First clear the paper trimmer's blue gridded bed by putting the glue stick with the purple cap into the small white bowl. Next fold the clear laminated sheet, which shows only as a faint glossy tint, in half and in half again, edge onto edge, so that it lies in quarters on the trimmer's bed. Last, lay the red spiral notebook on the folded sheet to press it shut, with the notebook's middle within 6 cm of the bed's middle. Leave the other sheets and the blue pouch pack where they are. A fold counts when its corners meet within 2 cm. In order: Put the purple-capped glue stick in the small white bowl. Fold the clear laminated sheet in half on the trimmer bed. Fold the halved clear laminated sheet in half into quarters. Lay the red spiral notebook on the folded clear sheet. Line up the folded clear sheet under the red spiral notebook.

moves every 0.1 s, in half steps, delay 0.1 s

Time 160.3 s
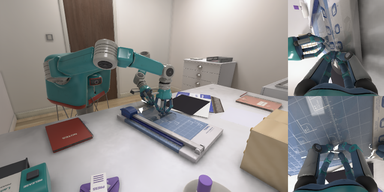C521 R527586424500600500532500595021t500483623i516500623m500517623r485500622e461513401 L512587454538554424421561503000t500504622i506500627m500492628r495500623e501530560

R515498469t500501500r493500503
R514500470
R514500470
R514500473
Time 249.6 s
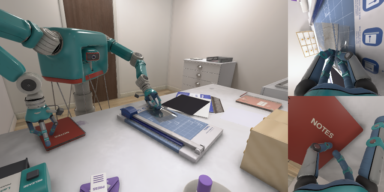C521 R401588371500600500423500436004t500479624i597500608m500496613r402500606e362475358 L520588439542554427420560498000t500505623i508500624m500492626r495500623e485532543

Ri501500499
Ri501500499
hold
hold
R498500501
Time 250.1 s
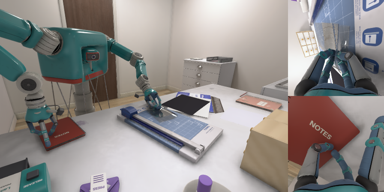C521 R401588371500600500423500436000t500483622i597500608m500494611r402500606e362475358 L520588439542554427420560498000t500505623i508500624m500492626r495500623e485532543

hold
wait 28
Rt500499500i500500499m500502501
Rt500488504i495500504m500516511r505500505
Rt500473506i489500509m500540518r514500511
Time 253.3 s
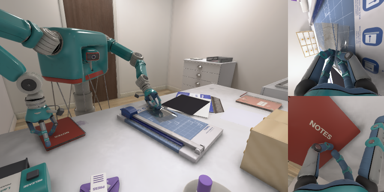C521 R401588371500600500423500436003t500480623i595500609m500497613r402500607e362475358 L520588439542554427420560498000t500505623i508500624m500492626r495500623e485532543

Rt500457503i481500512m500560514r522500515
Rt500461499i483500510m500560505r522500513
Ri488500506m500542498
Rt500486496i496500501m500527494
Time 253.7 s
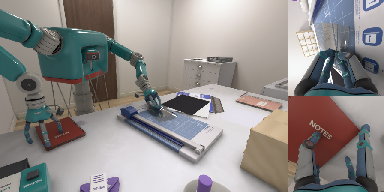C521 R401588371500600500423500436109t500436626i573500624m500559627r424500622e362475358 L520588439542554427420560498000t500505623i508500624m500492626r495500623e485532543

Rt500492498i501500499m500514496
Rt500494498
Rt500496499
R504498499500502500500t500507499i496500497m500494499r507500500
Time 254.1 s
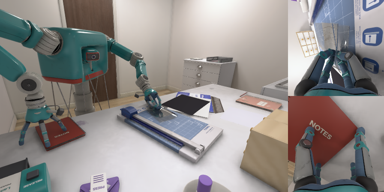C521 R401588371500600500423500436126t500428623i570500626m500573623r427500623e362475358 L520588439542554427420560498000t500505623i508500624m500492626r495500623e485532543

R519496492500512500500t500512500i491500498m500488500r513500501
R535496486500522500500r512500500
R549496480500530500500t500509499i495500497m500490499r511500499
R556494476500536500500t500507499i492500498m500490499r510500499
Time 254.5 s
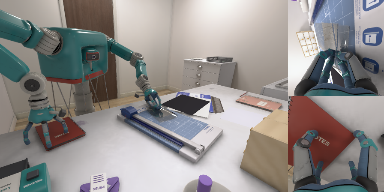C521 R408588368500600500415500448107t500440623i560500624m500560624r441500623e366477356 L520588439542554427420560498000t500505623i508500624m500492626r495500623e485532543

R559494477500538500500i491500500m500496500r504500500
R559494477500536500500t500505500i495500500m500495500r504500500
R560494475500536500500t500499501i495500500m500494500r506500500
R559494477500538500500t500513501i474500498m500472497r529500497
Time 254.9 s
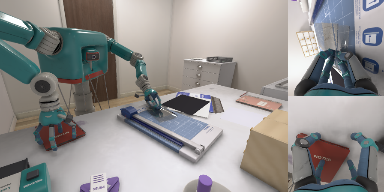C521 R422587363499600500403499474094t500446623i553500623m500553623r447500623e373481353 L520588439542554427420560498000t500505623i508500624m500492626r495500623e485532543

R559494477500538500500t500502500i499500500m500499500r501500500
R553500479499532498500
R540512485499524498500e540512495
R523520493500516500500e533512496
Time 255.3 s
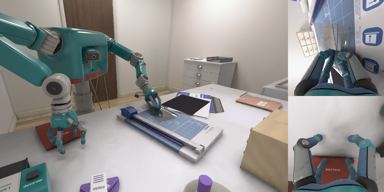C521 R433588359500600500400500499087t500449623i550500624m500549623r451500623e381485352 L520588439542554427420560498000t500505623i508500624m500492626r495500623e485532543

R502518506
R480514517500502500500
R475504523
R474498525
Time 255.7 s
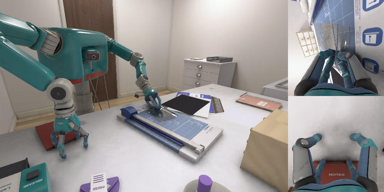C521 R431591361500600500400500502090t500448623i552500623m500551623r449500623e382486352 L520588439542554427420560498000t500505623i508500624m500492626r495500623e485532543

R474498528
R474498528
R472498526r499500500
R472498526
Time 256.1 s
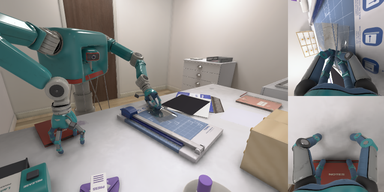C521 R425591367500600500400500502090t500448623i552500623m500551623r449500623e379485352 L520588439542554427420560498000t500505623i508500624m500492626r495500623e485532543

R474498528
R475498526
R475498526r498500500
R477498522
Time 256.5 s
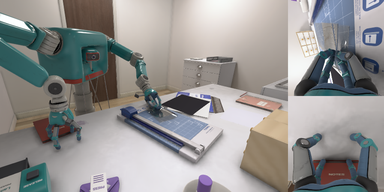C521 R420591373500600500400500502090t500448623i552500623m500551623r449500623e376484352 L520588439542554427420560498000t500505623i508500624m500492626r495500623e485532543

R486498512
hold
R500498500
hold
hold
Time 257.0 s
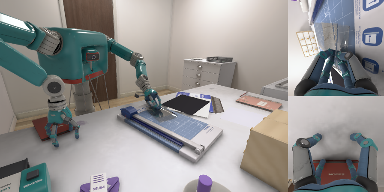C521 R418591374500600500400500502090t500448623i552500623m500551623r448500623e375484353 L520588439542554427420560498000t500505623i508500624m500492625r495500623e485532543

Rr501500500
Rr501500500
hold
hold
Li456500447
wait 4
Re492510499
hold
hold
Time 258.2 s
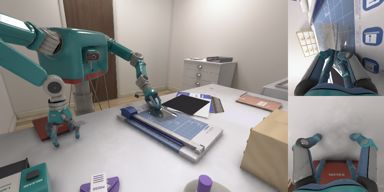C521 R418591374500600500400500502090t500448623i552500623m500551623r448500623e374485352 L520588439542554427420560498000t500505623i508500624m500492625r495500623e485532543

Re494506500
hold
Re492508499
hold
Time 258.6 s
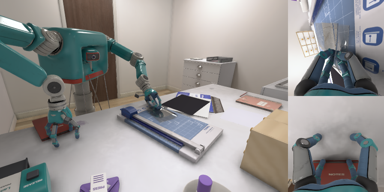C521 R419591374500600500400500502090t500448623i552500623m500551623r448500623e373486352 L520588439542554427420560498000t500505623i508500624m500492625r495500623e485532543

hold
Re492508499
hold
Re489508499
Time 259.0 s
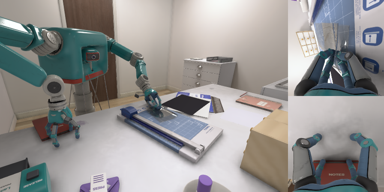C521 R418591374500600500400500502090t500448623i552500623m500551623r448500623e372487352 L521588439542554427420560498000t500505623i508500624m500492625r495500623e485532543

hold
R499486498t500508500i492500500m500492500r509500500e491494502
R505462496502500499500t500512500i488500500m500488500r512500500
R499454498506504492500m500488500r512500500
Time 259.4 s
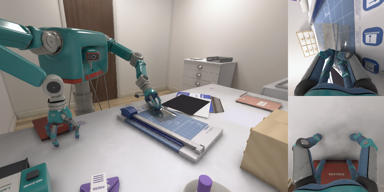C521 R419589374500600500400500502084t500452623i549500623m500548623r452500623e370485353 L520588439542554427420560498000t500505623i508500624m500492625r495500623e485532543

R491460505511508483500t500508500i494500500m500494500r505500500
R480474514518510477500i495500500m500495500r505500500
R477486517521512475500t500504499i493500499m500494499r506500499
R476494518521512472500t500516496i475500493m500475493r525500493
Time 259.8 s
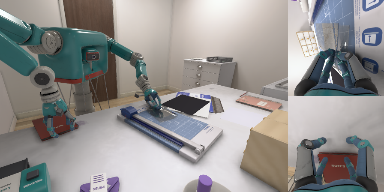C521 R417582376514599510401513509064t500462623i540500623m500539623r461500623e370468359 L520588439542554427420560498000t500505623i508500624m500491626r495500623e485532543

R474496519521512472500t500505499i493500499m500493499r507500499e514466517
R476494521521512472500t500498501i504500501m500504501r496500501e526474512
R476494521521514472500e519490505
R472496523520514470500r492500502e502506496
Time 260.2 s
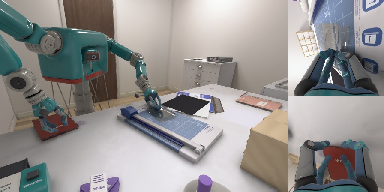C521 R412581380535591522407531521051t500467622i531500622m500531622r469500622e374463362 L520588439542554427420560498001t500505623i508500624m500491626r495500623e485532543

R471496527518516472500
R469496531517520473500
R465498532512522474500
R460500536511522475500
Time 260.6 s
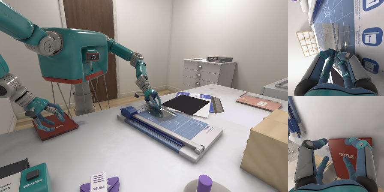C521 R405580387556578527419545538060t500464623i537500623m500537623r464500623e370468359 L520588439542554427420560498001t500505623i508500624m500491626r496500623e485532543

R457498539509526477500
R455498540508528478500
R454500541506528479500
R454502544506530479500
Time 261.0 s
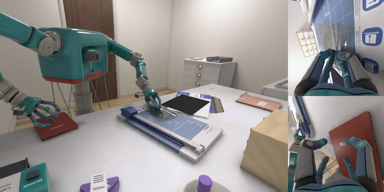C521 R396580395573565518437555555060t500464623i537500623m500537623r464500623e362482355 L520588439542554427420560498001t500505623i508500624m500491626r496500623e485532543

R456502545505530481500
R458502543503530482500
R461502541503532485500
R465500540501534489500
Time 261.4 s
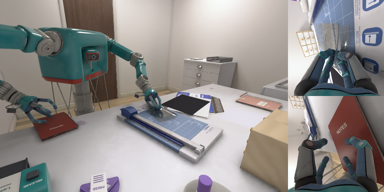C521 R386581404584554501461561569060t500464623i537500623m500537623r464500623e348500357 L520588439542554427420560498000t500505623i508500624m500491626r496500623e485532543

R468500537499534490500e429568536
R473500533499536490500
R477500532499536493500
R479500531499534496500
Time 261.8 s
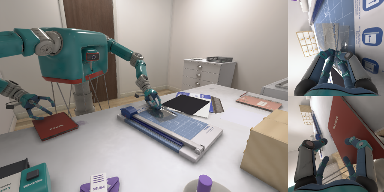C521 R380581412585547478485563576060t500464623i537500623m500537623r464500623e333515367 L520588439542554427420560498000t500505623i508500624m500491626r496500623e485532543

R480500530499534496500
R480500530498536494500
R480500530498536494500
R482504528499534496500
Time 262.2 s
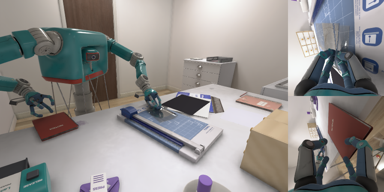C521 R375581418578543455509564576060t500464623i537500623m500537623r464500623e322526381 L520588439542554427420560498001t500505623i508500624m500491626r496500623e485532543

R487514524499530496500
R490530516499520498500
R495542507500508500500e504534523
R505544496500502500500e514530507
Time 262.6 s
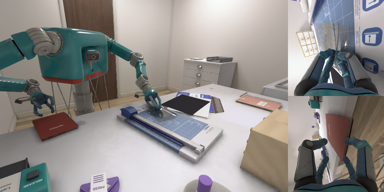C521 R372586422569541440524565572060t500464623i537500623m500537623r464500623e318535391 L520588439542554427420560498001t500505623i508500624m500491626r495500623e485532543

R512538490e514522498
R517524483
R522510479
R523502475
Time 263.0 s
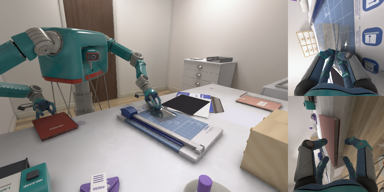C521 R375594420569541440525565572060t500464623i537500623m500537623r464500623e321538390 L520588439542554427420560498001t500505623i508500624m500491626r495500623e485532543

R523498475
R519498482
hold
hold
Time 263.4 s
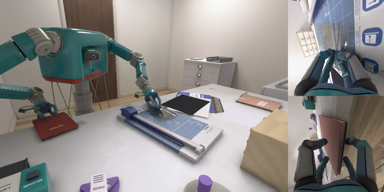C521 R379594415569541440524565572060t500464623i537500623m500537623r464500623e323537387 L520588439542554427420560498001t500505623i508500624m500491626r496500623e485532543

hold
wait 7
Rt500505500i495500500m500495500r505500500
hold
Rt500505500i495500500r505500500
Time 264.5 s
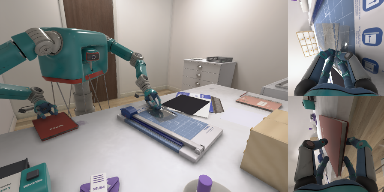C521 R379594415569541440524565572054t500467623i534500623m500534623r466500623e323537387 L520588439542554427420560498000t500505623i508500624m500491626r496500623e485532543

Rt500505500i495500500m500495500r505500500
Rt500505500i495500500m500495500r505500500
Rt500505500i495500500m500495500r505500500
Rt500505500i495500500m500495500r505500500
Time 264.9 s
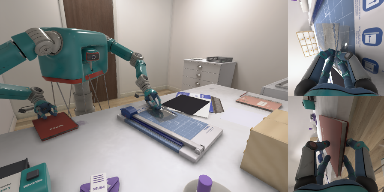C521 R379594415569541440524565572043t500473623i529500623m500529623r472500623e323537387 L520588439542554427420560498001t500505623i508500624m500491626r496500623e485532543

Rt500505500i495500500m500495500r505500500
Rt500505500i495500500m500495500r505500500
Rt500505500i495500500m500495500r505500500
Rt500501500i495500500m500495500r505500500
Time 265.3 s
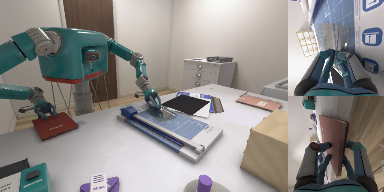C521 R379594415569541440524565572032t500478623i523500623m500523623r477500623e323537387 L520588439542554427420560498001t500505623i508500624m500491626r496500623e485532543

Rt500499500i495500500m500495500r503500500
Ri495500500m500495500r500500499
Ri495500500m500495500r500500499
Ri495500500m500495500
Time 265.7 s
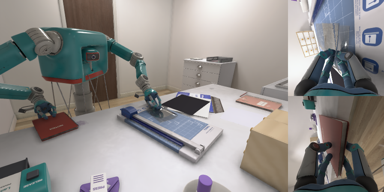C521 R379594415569541440524565572028t500477623i518500623m500518623r477500623e323537387 L520588439542554427420560498000t500505623i508500624m500491626r496500623e485532543

Ri495500500m500495500
Ri494500500m500495500
Rt500508497i490500495m500491495r510500496
Rt500524487i470500477m500470477r532500480
Rt500535474i459500455m500458456r546500459
Rt500529480i462500463m500462464r542500466
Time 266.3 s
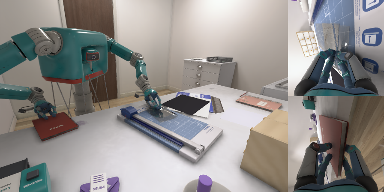C521 R379594415569541440525565572020t500480622i513500623m500513622r477500623e323537387 L520588439542554427420560498001t500505623i508500624m500491626r495500623e485532543

Rt500527482i464500467m500464467r541500468
Rt500530478i461500460m500461461r544500462
Rt500533475i459500454m500459455r546500456
Rt500535470i458500447m500458448r548500449
